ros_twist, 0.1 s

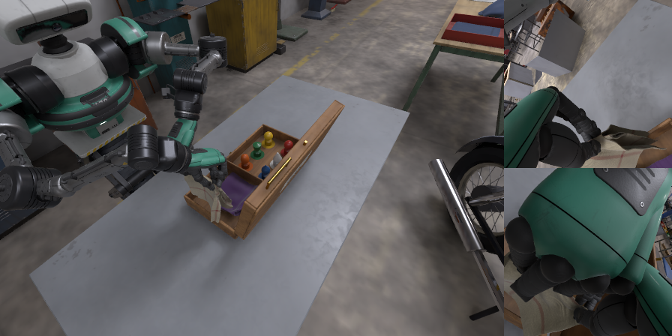R 611 -5 216, 24 0 -97, 1 100 0, 0, tips 18 35 125, 23 50 126, 7 50 125, -11 43 56, -22 42 51. L 523 -12 222, 24 0 -97, 0 100 0, 0, tips 15 -35 125, 23 -49 125, 8 -50 126, -10 -43 56, -22 -42 51. Base. Camera 919 -227 681, -42 51 -75, 81 59 -5

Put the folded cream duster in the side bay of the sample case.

right_twist: {linear: {x: 0.000, y: 0.000, z: 0.000}, angular: {x: 0.00, y: 0.00, z: 0.00}}
right_gripper: {position: 0.000}
right_thumb: {thumb_x: 0.000, thumb_y: 0.000, thumb_z: 0.000}
right_index: {index_x: 0.000, index_y: 0.000, index_z: 0.000}
right_middle: {middle_x: 0.000, middle_y: 0.000, middle_z: 0.000}
right_ring: {ring_x: 0.000, ring_y: 0.000, ring_z: 0.000}
right_little: {little_x: 0.000, little_y: 0.000, little_z: 0.000}
left_twist: {linear: {x: 0.000, y: 0.000, z: 0.000}, angular: {x: 0.00, y: 0.00, z: 0.00}}
left_gripper: {position: 0.000}
left_thumb: {thumb_x: 0.000, thumb_y: 0.000, thumb_z: 0.000}
left_index: {index_x: 0.000, index_y: 0.000, index_z: 0.000}
left_middle: {middle_x: 0.000, middle_y: 0.000, middle_z: 0.000}
left_ring: {ring_x: 0.000, ring_y: 0.000, ring_z: 0.000}
left_little: {little_x: 0.000, little_y: 0.000, little_z: 0.000}
cmd_vel: {linear: {x: 0.000, y: 0.000}, angular: {z: 0.00}}
